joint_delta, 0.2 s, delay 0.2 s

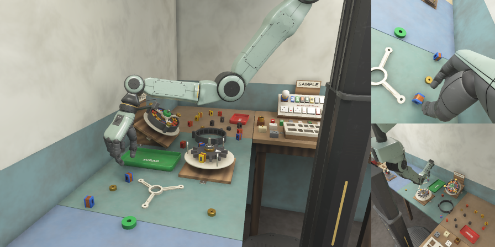R joints -19 30 68 22 -81 -52, 638 274 98, -6 -16 -99, 32 93 -16, 19, tips 19 29 149, 20 83 150, 8 52 89, -13 48 80. Torso joints 754. Base. Camera 204 1029 512, 26 -91 -32, -96 -27 0

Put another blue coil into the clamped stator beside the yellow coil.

R500496462502543488499t500499500i500500499m500500499r500500500
